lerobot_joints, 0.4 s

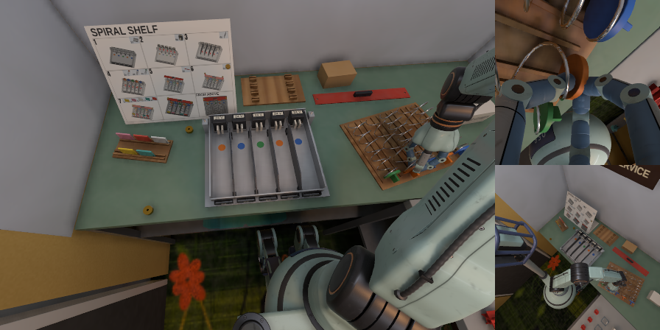R joints 41 24 106 -14 56 133, 244 -338 55, -37 -9 -92, -90 -22 38, 5, tips 0 -11 145, 6 8 144, -6 8 144. Torso joints 174. Base. Camera 40 205 602, 42 -4 -90, -9 -100 0
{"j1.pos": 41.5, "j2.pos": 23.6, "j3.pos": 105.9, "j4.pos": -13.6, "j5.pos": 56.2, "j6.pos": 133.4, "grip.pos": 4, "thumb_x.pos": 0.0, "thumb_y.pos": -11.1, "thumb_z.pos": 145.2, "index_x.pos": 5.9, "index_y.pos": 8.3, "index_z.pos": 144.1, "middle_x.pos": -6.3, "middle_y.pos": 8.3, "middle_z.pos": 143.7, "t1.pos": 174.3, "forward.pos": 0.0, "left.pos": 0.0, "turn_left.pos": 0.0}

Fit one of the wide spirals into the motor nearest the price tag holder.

{"j1.pos": 42.0, "j2.pos": 17.4, "j3.pos": 103.3, "j4.pos": -12.6, "j5.pos": 64.8, "j6.pos": 130.7, "grip.pos": 0, "thumb_x.pos": 0.0, "thumb_y.pos": 4.1, "thumb_z.pos": 137.5, "index_x.pos": -8.1, "index_y.pos": -4.2, "index_z.pos": 132.9, "middle_x.pos": 7.3, "middle_y.pos": -3.6, "middle_z.pos": 133.4, "t1.pos": 174.3, "forward.pos": 0.0, "left.pos": 0.0, "turn_left.pos": 0.0}
